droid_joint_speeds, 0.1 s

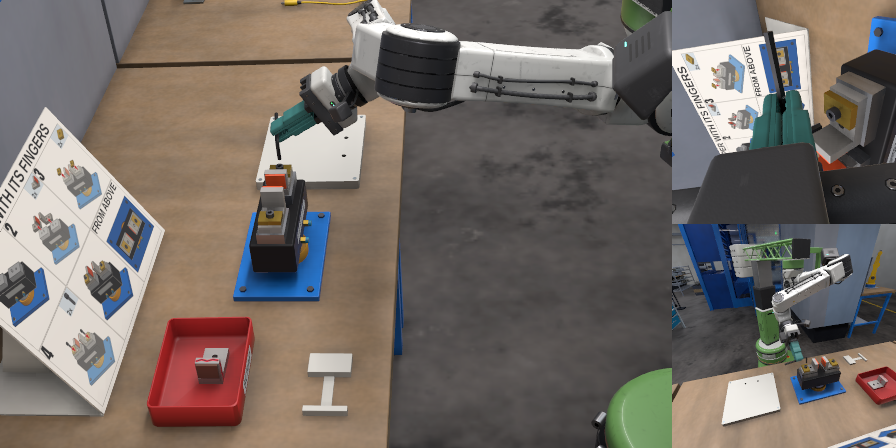R joints 0 109 104 113 -41 -77 -16, 778 -385 196, 80 -31 -51, -48 18 -86, 6. Torso joints 408. Base. Camera 1137 988 1117, -24 -75 -62, -93 36 -8

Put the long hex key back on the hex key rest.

[-0.08, -0.12, -0.46, -0.34, -0.88, -0.87, 0.06, 1.00, -0.007, 0.000, 0.000, 0.00]
